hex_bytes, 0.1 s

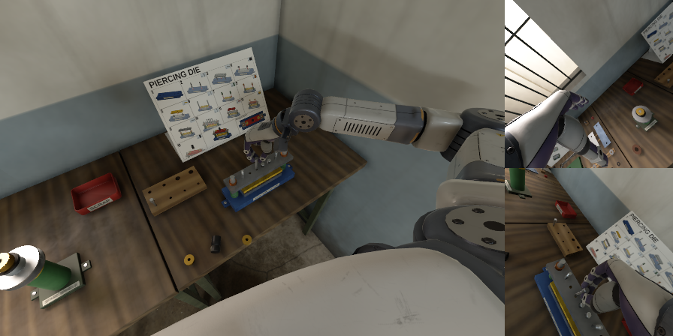R 15 507 415, -2 100 -4, -90 0 43, 3, tips 15 37 124, 24 58 125, 7 54 125, -10 42 58, -22 41 53. L -595 134 -3, 0 100 0, 41 0 -91, 96, tips 15 12 123, 21 -106 124, 4 -106 125, -13 -107 122, -28 -104 102. Base. Head -24 53. Camera 1514, 0 80 60, 100 0 0

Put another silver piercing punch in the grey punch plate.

7FF800809800800800FFF800800800800800800800800800800800800800800800800800800800800800000800800800800800800800800800800800800800800800800800800800800
